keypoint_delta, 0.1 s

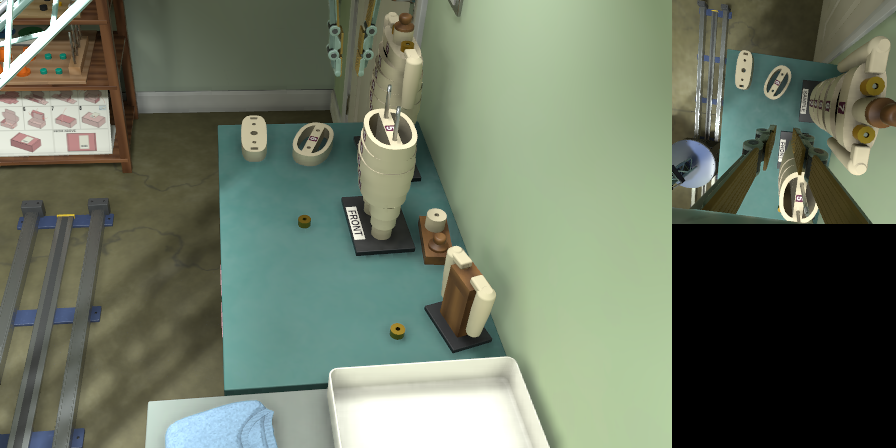R 72 715 1281, 0 100 -1, 99 0 13, 31. Base. Camera 1010, 4 66 75, 100 -7 0

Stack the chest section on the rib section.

R482541533461501505541501499 B500500500
